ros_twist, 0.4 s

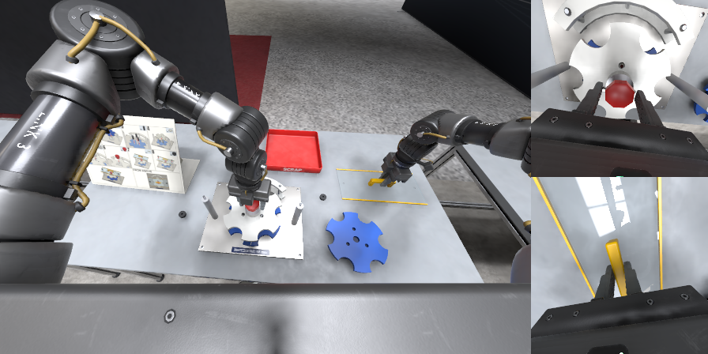R 541 -494 24, 0 0 -100, -100 8 0, 18. L 383 42 129, 0 0 -100, -20 -98 0, 57. Base. Head 0 54. Camera 123 0 639, 58 0 -81, 0 -100 0

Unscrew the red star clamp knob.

right_twist: {linear: {x: 0.000, y: 0.000, z: 0.000}, angular: {x: 0.00, y: 0.00, z: 0.00}}
right_gripper: {position: 0.000}
left_twist: {linear: {x: -0.001, y: -0.001, z: -0.002}, angular: {x: 0.01, y: 0.00, z: -2.23}}
left_gripper: {position: 0.057}
cmd_vel: {linear: {x: 0.000, y: 0.000}, angular: {z: 0.000}}
head: {pan: 0.00, tilt: 0.00}
